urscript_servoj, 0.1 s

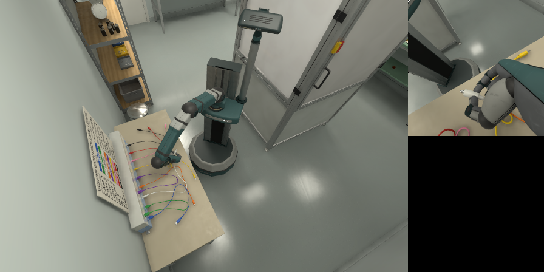R joints 16 61 60 98 -83, 508 -161 111, -70 -42 -58, -8 85 -53, 2, tips 18 34 106, 18 57 109, 6 45 63. Torso joints 621. Base. Camera 1023 223 1283, -51 -17 -84, -32 95 1
servoj([0.2785, 1.0677, 1.0519, 1.7050, -1.4534])
rq_move(250)
set_thumb([0.018, 0.034, 0.106])
set_index([0.018, 0.057, 0.109])
set_middle([0.006, 0.045, 0.063])
set_torso([0.621])
set_base([0.000, 0.000, 0.0000])

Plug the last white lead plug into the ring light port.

servoj([0.2846, 1.0362, 1.0487, 1.6820, -1.3143])
rq_move(255)
set_thumb([0.019, 0.039, 0.104])
set_index([0.019, 0.051, 0.106])
